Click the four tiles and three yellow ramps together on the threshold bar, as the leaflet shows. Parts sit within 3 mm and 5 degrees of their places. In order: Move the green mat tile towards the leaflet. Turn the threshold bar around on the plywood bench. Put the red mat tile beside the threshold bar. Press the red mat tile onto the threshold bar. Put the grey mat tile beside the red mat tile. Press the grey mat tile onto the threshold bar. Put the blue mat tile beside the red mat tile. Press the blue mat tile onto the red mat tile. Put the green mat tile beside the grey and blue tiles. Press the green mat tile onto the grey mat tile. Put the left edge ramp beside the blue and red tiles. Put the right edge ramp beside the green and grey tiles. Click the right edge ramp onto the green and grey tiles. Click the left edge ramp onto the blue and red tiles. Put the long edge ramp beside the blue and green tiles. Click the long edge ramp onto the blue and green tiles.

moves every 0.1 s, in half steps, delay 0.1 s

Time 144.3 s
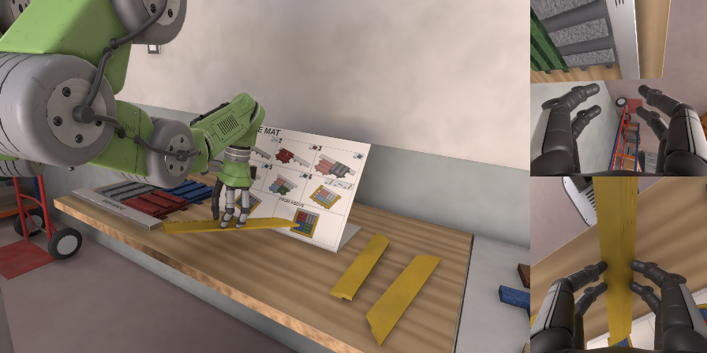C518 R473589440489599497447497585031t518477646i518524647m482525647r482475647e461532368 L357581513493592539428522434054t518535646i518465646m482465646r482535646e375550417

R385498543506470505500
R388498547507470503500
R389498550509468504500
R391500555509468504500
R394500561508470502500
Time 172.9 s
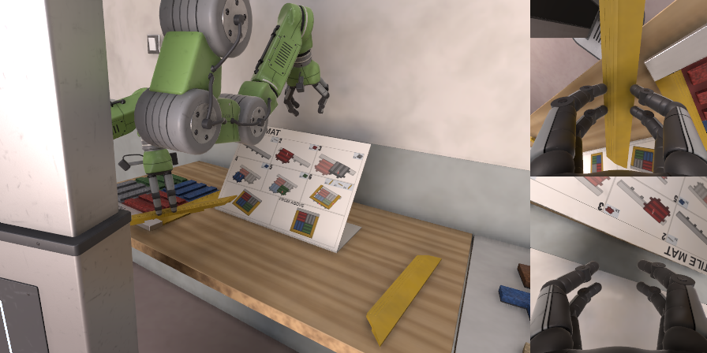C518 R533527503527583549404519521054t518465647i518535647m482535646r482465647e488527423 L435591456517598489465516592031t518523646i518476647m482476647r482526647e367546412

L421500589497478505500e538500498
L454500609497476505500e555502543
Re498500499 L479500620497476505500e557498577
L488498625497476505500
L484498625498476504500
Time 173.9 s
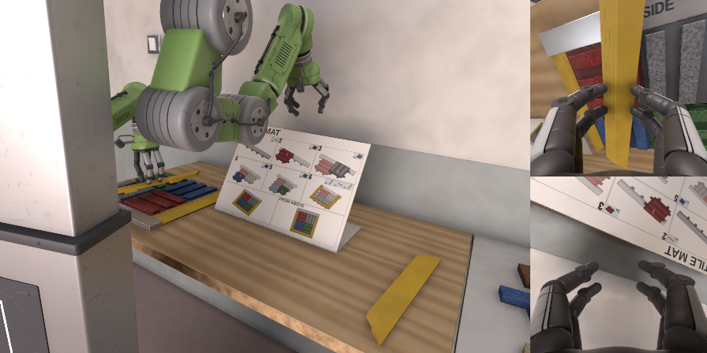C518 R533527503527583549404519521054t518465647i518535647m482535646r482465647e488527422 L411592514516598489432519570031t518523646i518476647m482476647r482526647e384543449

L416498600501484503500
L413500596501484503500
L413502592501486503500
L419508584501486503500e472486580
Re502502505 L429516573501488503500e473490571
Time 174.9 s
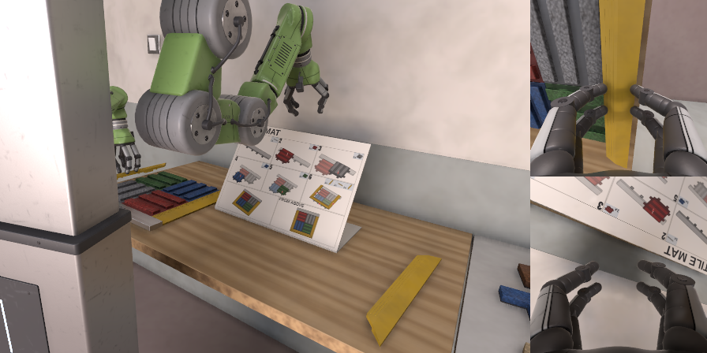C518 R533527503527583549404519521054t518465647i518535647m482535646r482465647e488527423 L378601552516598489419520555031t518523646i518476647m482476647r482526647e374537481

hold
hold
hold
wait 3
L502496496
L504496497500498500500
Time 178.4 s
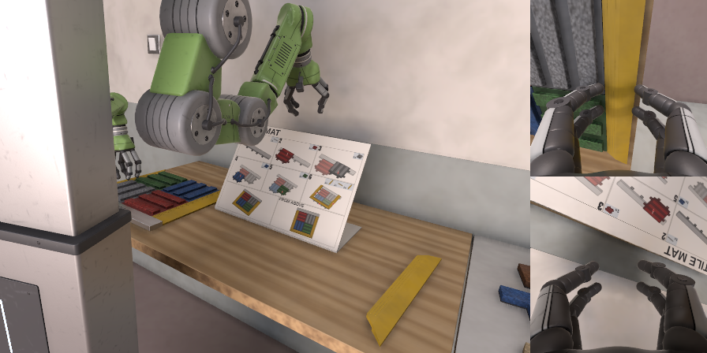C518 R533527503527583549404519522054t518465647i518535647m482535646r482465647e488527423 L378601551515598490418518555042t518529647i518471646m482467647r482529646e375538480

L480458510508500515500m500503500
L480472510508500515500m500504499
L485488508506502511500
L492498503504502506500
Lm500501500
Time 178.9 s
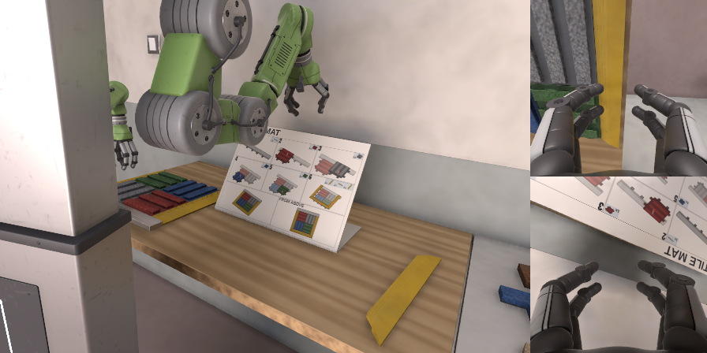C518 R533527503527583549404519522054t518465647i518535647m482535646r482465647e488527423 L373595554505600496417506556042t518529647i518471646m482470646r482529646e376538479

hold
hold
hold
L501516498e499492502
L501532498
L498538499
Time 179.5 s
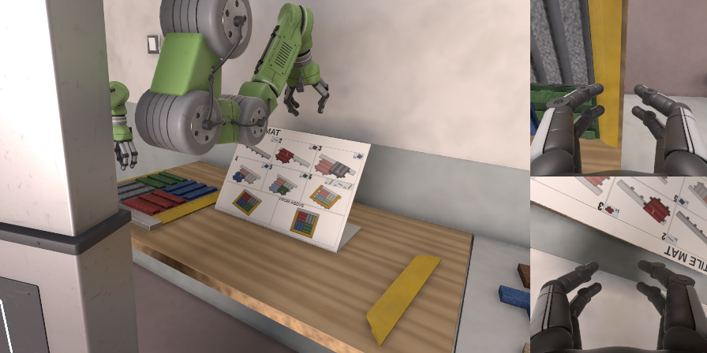C518 R533527503527583549404519522054t518465647i518535647m482535646r482465647e488527422 L373599554505600497417506556042t518529647i518471646m482471646r482529646e376537479

L499538497
L499530497
L499522497
L501518498
L501522498
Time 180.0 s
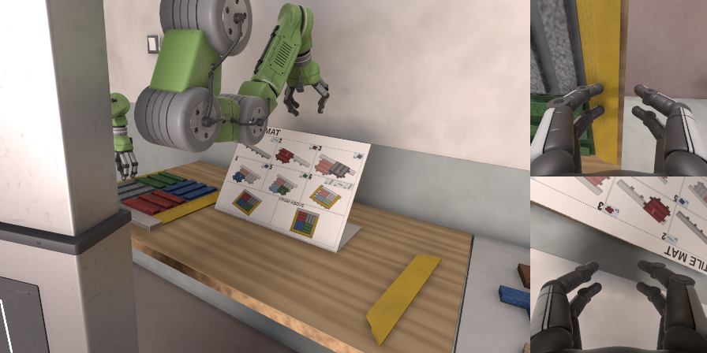C518 R533527503527583549404519522054t518465647i518535647m482535646r482465647e488527422 L373606554505600497418506556043t518529647i518470646m482471646r482529646e375539479

L499528497i500501501
L499534497
L499536497
L500538496i500502502m500501502
L500540496
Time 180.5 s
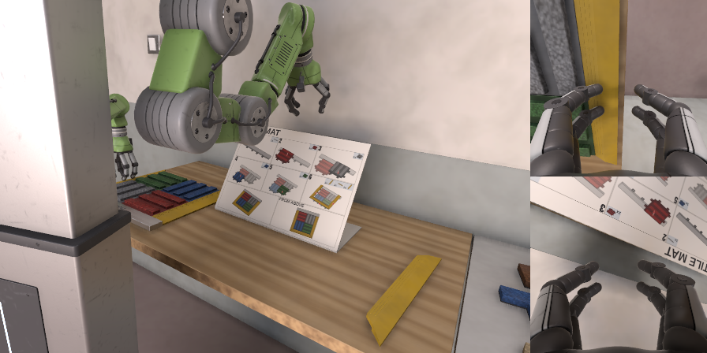C518 R533527502527582550404519522054t518465647i518535647m482535646r482465647e488527422 L373606554506600497418507557043t518529647i518470645m482471645r482529646e375538481

Li500502503
L500532496
L499524497m500500503
L499512497i500502503m500500503
L500500496i500502503
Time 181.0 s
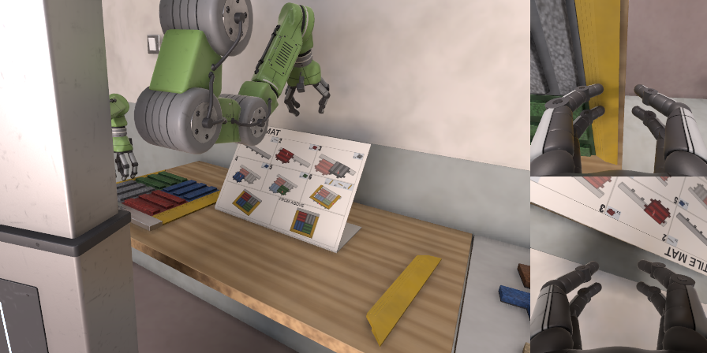C518 R533527503527583550404519522054t518465647i518535647m482535646r482465647e488527423 L373606554506600496418507556043t518529647i518471647m482471647r482529646e375538481

L502484496
L502466496
L500454496i500500499m500500499
L500456496i500499498
L499468497m500500498
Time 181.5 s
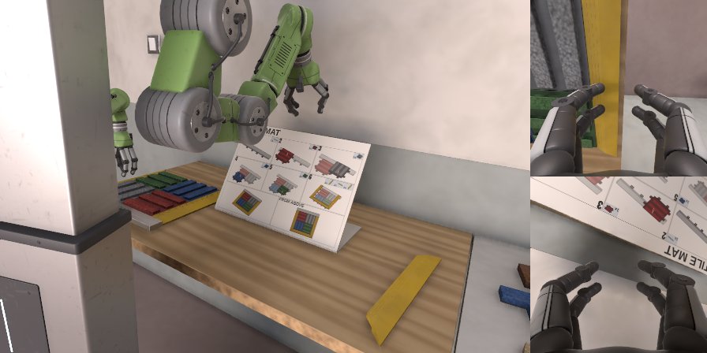C518 R533527504527583549404519522054t518465647i518535647m482535646r482465647e488527422 L373599554505600497417506556041t518529647i518472648m482472648r482529646e375537479

L501480498
L500490500
hold
hold
hold
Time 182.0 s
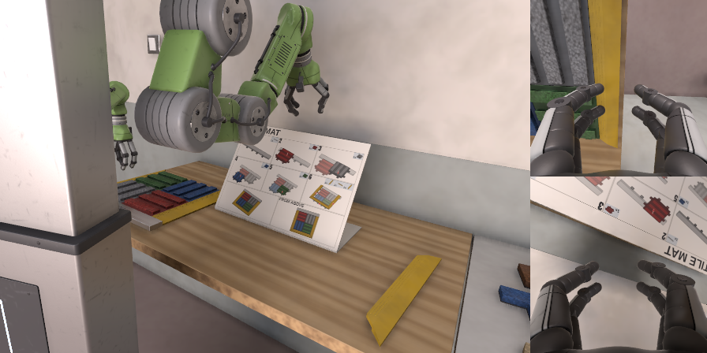C518 R533527503527583549404519521054t518465647i518535647m482535646r482465647e488527422 L373596554505600497417506556042t518529647i518471647m482472646r482529646e375536479

hold
L510494489506500501500
L525490481513500500500
L544486467521498499500
L561480455529498496500
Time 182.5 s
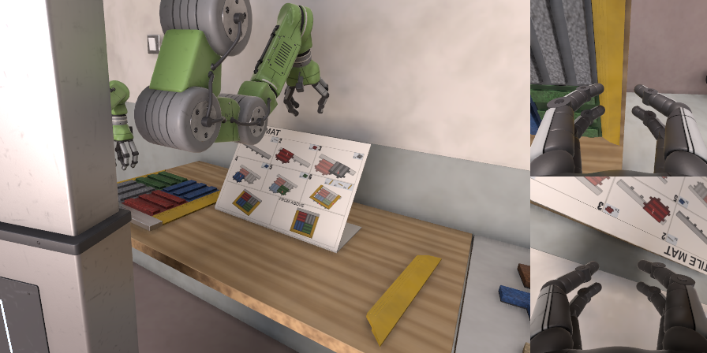C518 R533527504527583549404519521054t518465647i518535647m482535646r482465647e488527422 L378594551505600506417501556042t518529647i518471647m482471646r482529646e378541470

L576476441536500495500
L589474433538500494500
L595474429536500493500
L598478431533500491500
L601484430525500489500
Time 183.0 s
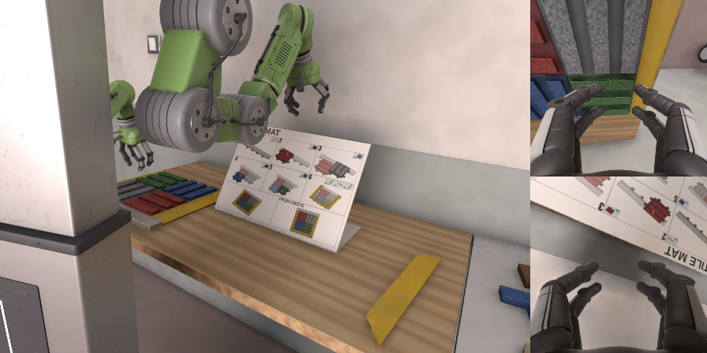C518 R533527503527583549404519522054t518465647i518535647m482535646r482465647e488527422 L399587537509593536417488554042t518529647i518471647m482471646r482529646e382552438

L604490429515502487500
L604498429503504488500
L605504430493504492500
L605508432483502499500
L603510435472500507500
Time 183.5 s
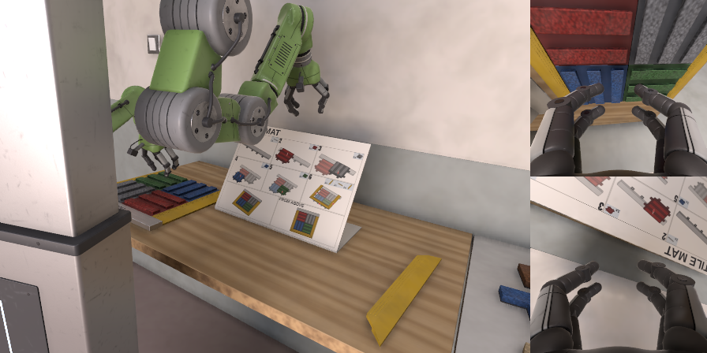C518 R533527503527583549404519522054t518465647i518535647m482535646r482465647e488527423 L429586516516591539416491554042t518529647i518471647m482471646r482529646e382552428

L601514439465500514500
L596518441462500520500
L584528447464500521500
L569536455469500519500
L549544470476500513500
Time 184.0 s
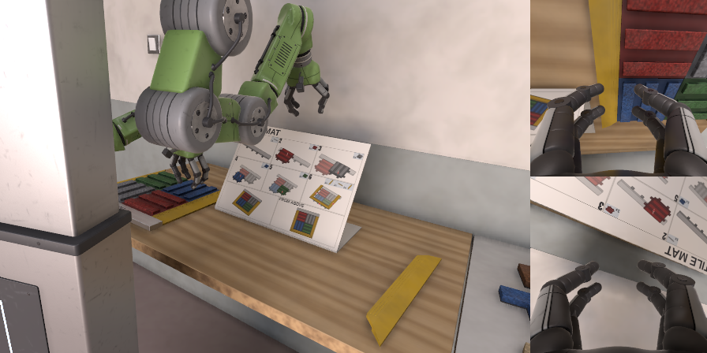C518 R533527503527583549404519522054t518465647i518535647m482535646r482465647e488527422 L450592502501599513417494555042t518529647i518471647m482471646r482529646e398544441

L529546480486500507500
L512538488492500503500
L503526495
L501514498
hold
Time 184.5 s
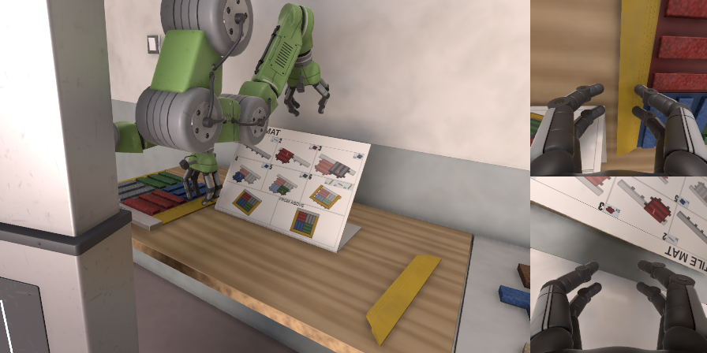C518 R533527503527583549404519522054t518465647i518535647m482535646r482465647e488527422 L456602498495600503417494556042t518529647i518471647m482471646r482529646e402545444

hold
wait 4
L496498498
L496500500
hold
L498498499
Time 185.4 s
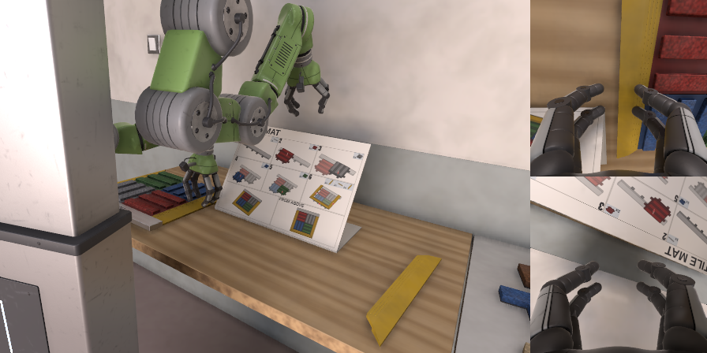C518 R533527503527583549404519522054t518465647i518535647m482535646r482465647e488527422 L456602498495600503417494556042t518529647i518471647m482471646r482529646e402545444

hold
L499500497e500488500
L499506497e500490500
Re500496500 L496510498e498502499
L496516498
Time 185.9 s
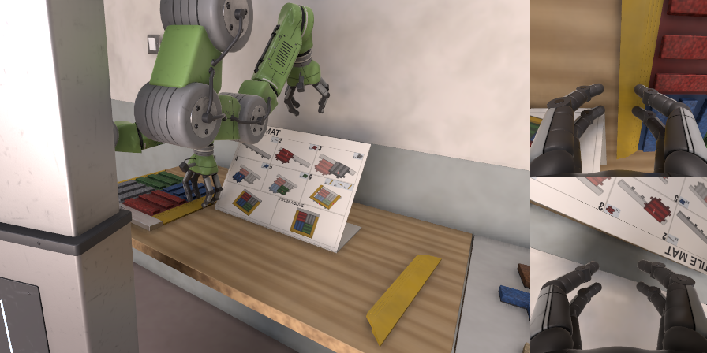C518 R533527503527583549404519521054t518465647i518535647m482535646r482465647e488526422 L456604498495600503417494556042t518529647i518471647m482471646r482529646e402544444

L498518499
L498520499
L499520497
L497528496
L497534496
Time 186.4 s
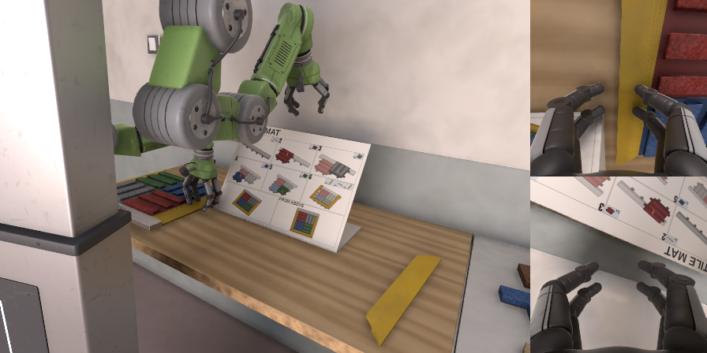C518 R533527503527582550404519522054t518465647i518535647m482535646r482465647e488526422 L456606498495600505417493556042t519529646i518471647m482471646r482529646e402545444

L497536496
L497538496i500501500m500501500
L497540496t500496500i500507498m500507499r500494500
Lt500491499i500514496m500514497r500487498
L497532496t500487497i500520494m500519494r500481496
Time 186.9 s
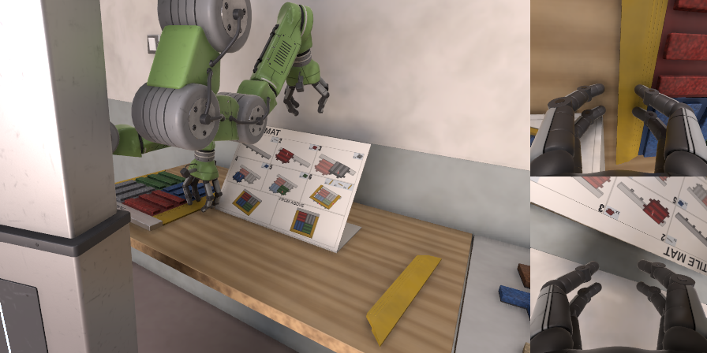C518 R533527502527582550404519522054t518465647i518535647m482535646r482465647e488526422 L456607498493600506417490555035t519528645i518477645m482477646r482528645e403545445

L497522496493502492500t500488498i500513496m500513496r500483497
L501508494t500492500i500502500m500502500r500488499
L501496494t499503503i500483505m500483505r500513504
L501484494t499505503
L501476494t499507502
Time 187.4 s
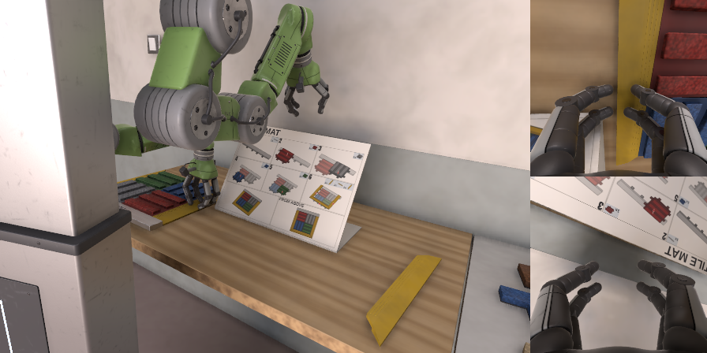C518 R534527504527583549404519522054t518465647i518535647m482535646r482465647e488526422 L456605498495600503418494556038t518529647i518475646m482475646r482526646e402545444

L499476497t500503501
L496484498t500500499
L498492499
L498498499
hold
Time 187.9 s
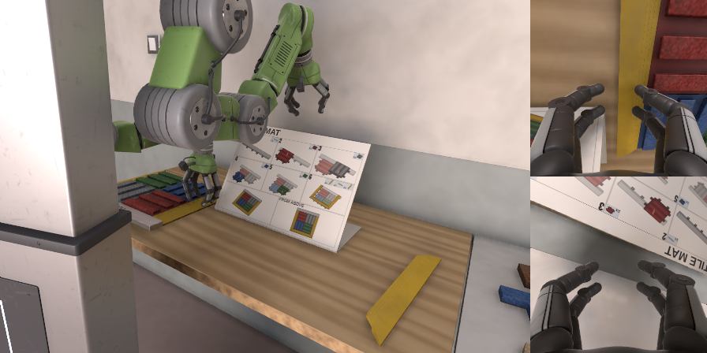C518 R533527503527583549404519522054t518465647i518535647m482535646r482465647e488526422 L456602498496600503417495556042t518529646i518472647m482471647r482529647e401544444

hold
hold
L499488497
L498474499501500498500
L496456498505500494500
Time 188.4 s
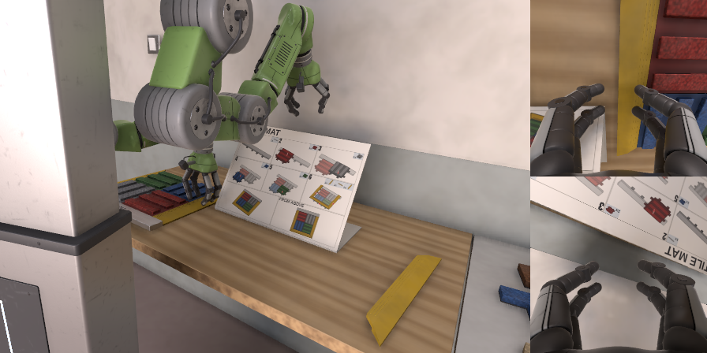C518 R533527503527583549404519521054t518465647i518535647m482535646r482465647e488526422 L456599498496600503417495556042t518529646i518472647m482471647r482529647e401543444

L497444496511500485500
L495446496523500473500
L494454495530500463500
L494462495531502462500
L495468497529502465500
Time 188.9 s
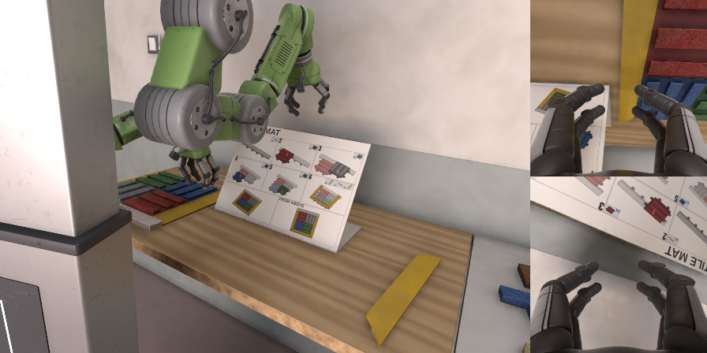C518 R533527503527583549404519521054t518465647i518535647m482535646r482465647e488526422 L456585498524593526418506557042t518529646i518472647m482471647r482529647e388546432

L496474498524500472500
L496480498519500478500
L496488498514500484500
L499492497510500489500
L499496497
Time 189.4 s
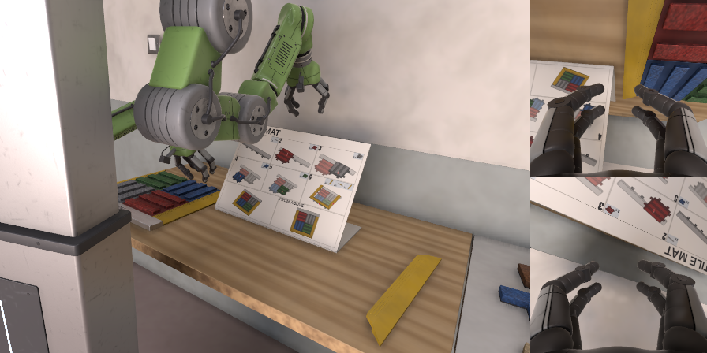C518 R533527503527583549404519521054t518465647i518535647m482535646r482465647e488526422 L456581498538584537419511558042t518529646i518472647m482471647r482529647e379550423

hold
hold
hold
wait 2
B493499500
B481497500
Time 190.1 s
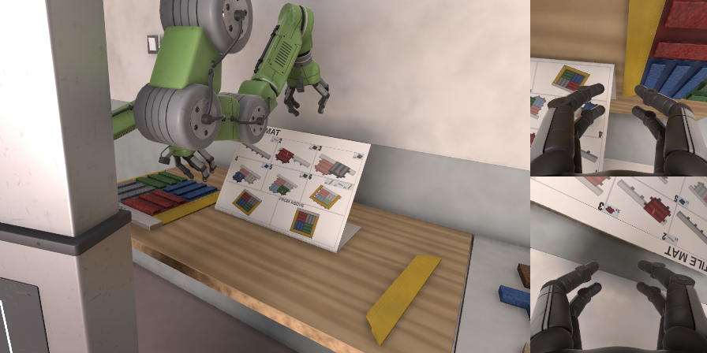C518 R533528503527583549404519521054t518465647i518535647m482535646r482465647e488526421 L456582497539584537419511558042t518529646i518472647m482471647r482529647e378550422

B468494500
B456491500
B447490500
B441489500
B439488500
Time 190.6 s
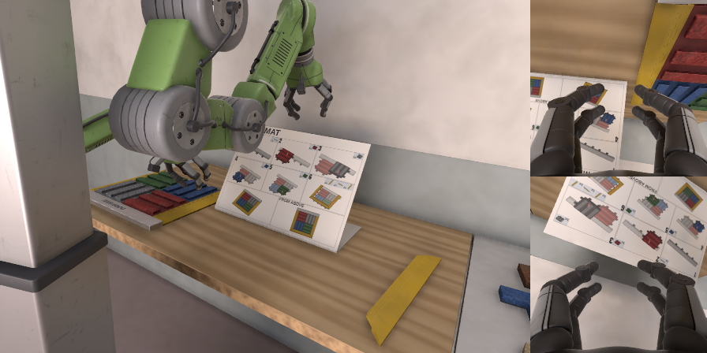C518 R532527477527582550404519522054t518465647i518535647m482535646r482465647e486526396 L454581472539584538419511558042t518529646i518472647m482471647r482529647e376550397

B439488500
B443489500
L499500502 B450491500
B460492500
B471494500
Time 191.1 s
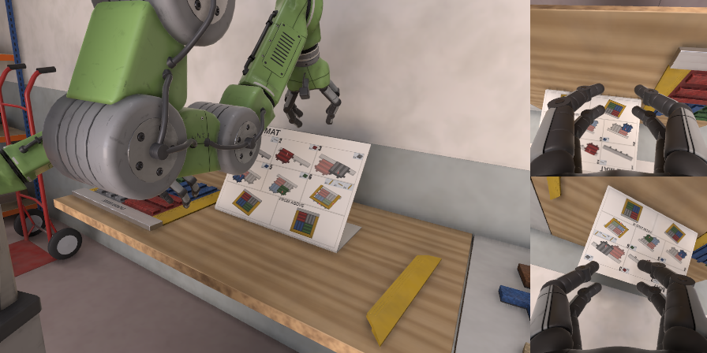C518 R530527446527582550404519522054t518465647i518535647m482535646r482465647e485526368 L452581441539584538419511558042t518529646i518472647m482471647r482529647e375550369

B484497500
hold
hold
hold
hold
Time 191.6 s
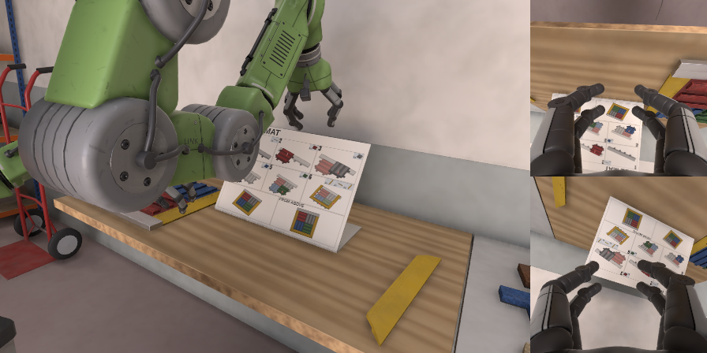C518 R530528446527583549404519521054t518465647i518535647m482535646r482465647e484526364 L452581441539584538419511558042t518529646i518472647m482471647r482529647e375550365

hold
hold
R505508489500502500500
R514522489500504500500e504526500 Le502498501
R529540480500510500500
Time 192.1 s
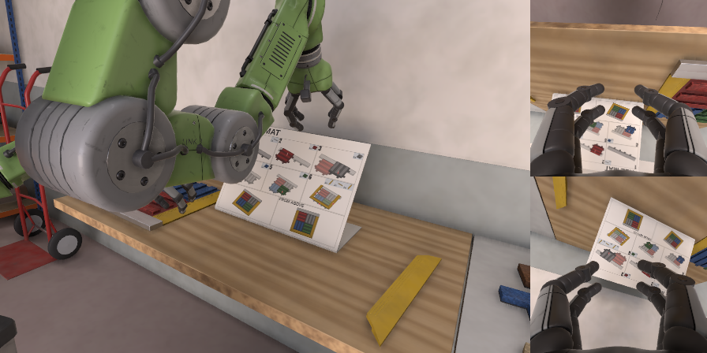C518 R531529444528583549404519523054t518465647i518535647m482535646r482465647e485529363 L452581440539584538419511558042t518529646i518472647m482471647r482529647e375550365

R540552470500514500500
R551568457498516499500
R558578447498518499500
R563584446501520498500
R564584448501520498500
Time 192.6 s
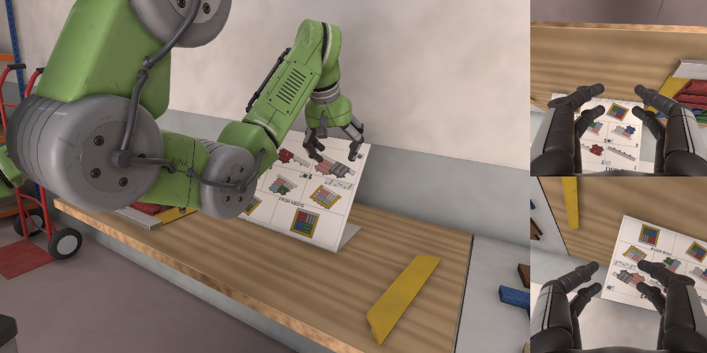C518 R548551431536583543410519539054t518465647i518535647m482535646r482465647e484540356 L452581440539584538419511558042t518529646i518472647m482471647r482529647e375550365

R563586450500520500500
R563584450500520500500
R564584448497522501500
R564584448495522506500
R564582448491520509500
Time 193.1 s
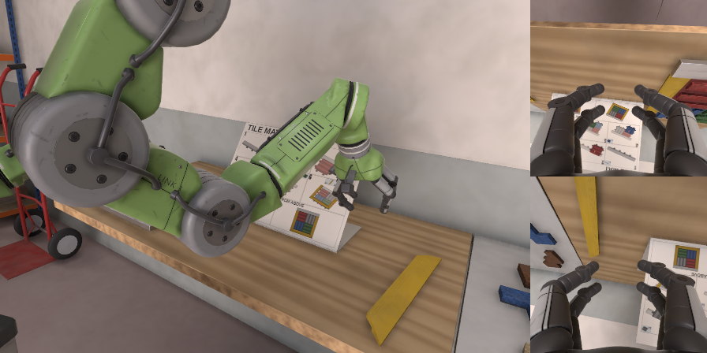C518 R563571419540585535417517553054t518465647i518535647m482535646r482465647e483547351 L452581440539584538419511558042t518529646i518472647m482471647r482529647e375550365

R562578452490518511500
R558572456490518511500
R551564462490516511500
R539550469491512509500
R529538476494510508500
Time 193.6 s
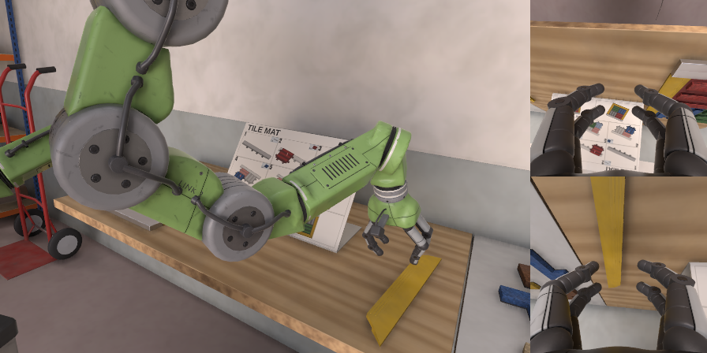C518 R579592407534592522424513564054t518465647i518535647m482535646r482465647e492548354 L453581440539584538419511558042t518529646i518472647m482471647r482529647e375550365

R520526481495508506500
R512514488496506503500
R505506494
hold
R498498499500500500500
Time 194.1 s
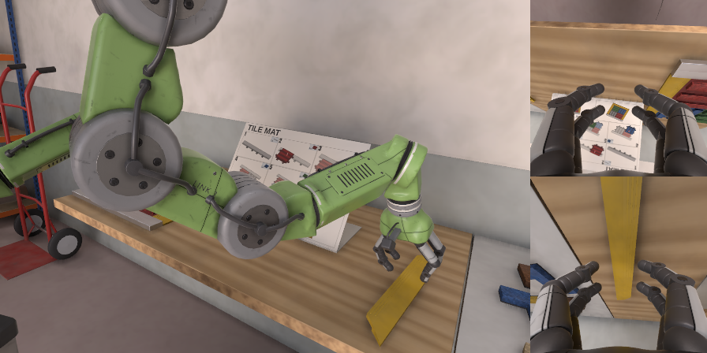C518 R581595405532593519426512566054t518465647i518535647m482535646r482465647e495548355 L452581440539584538419511558042t518529646i518472647m482471647r482529647e375550365

hold
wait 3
R500500500499500506500
R502502501498500514500
R505504503496498522500
R509506504495498529500
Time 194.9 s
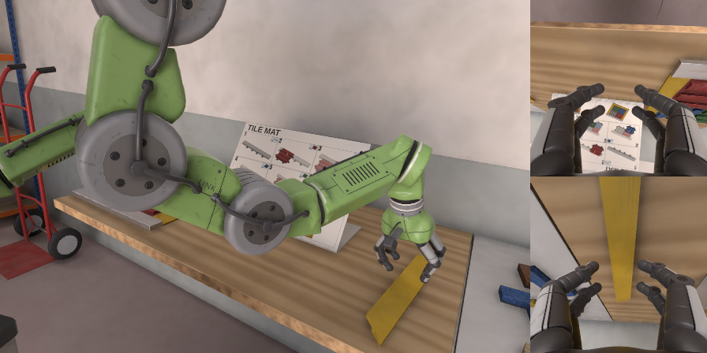C518 R582596405525595518425508566054t518465647i518535647m482535646r482465647e500545358 L452581440539584538419511558042t518529646i518472647m482471647r482529647e375550365

R510508507496498531500
R508510506496498533500
R507512503496496533500
R507514503495496529500
R505516503496498522500
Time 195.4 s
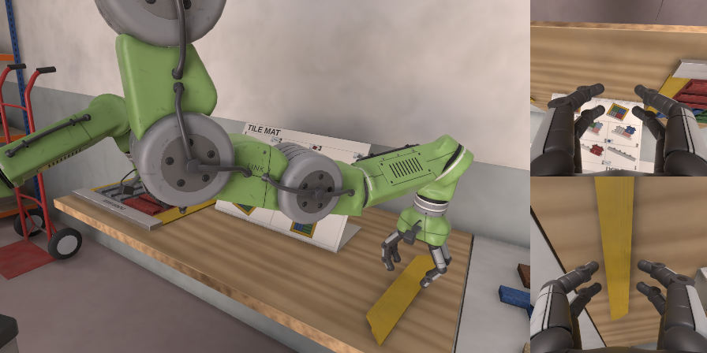C518 R584600407493599513424486564054t518465647i518535647m482535646r482465647e519535365 L453581440539584538419511558042t518529646i518472647m482471647r482529647e375550365

R504518502497500516500
R500518500500500509500
R498516499
R496516498
R498514499
